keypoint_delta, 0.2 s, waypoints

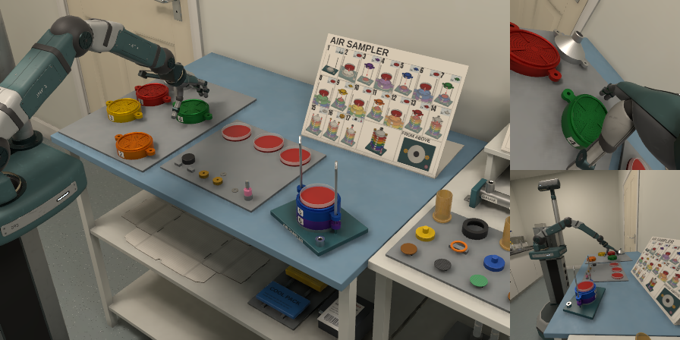R -261 1041 1900, 1 100 0, 52 0 85, 96, tips 15 -29 114, 21 122 114, 4 122 115. Base. Camera 1085, -3 56 83, 100 6 0

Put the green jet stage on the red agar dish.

R500514500500501501500500500t500499499i500500500m500500500 B500500500
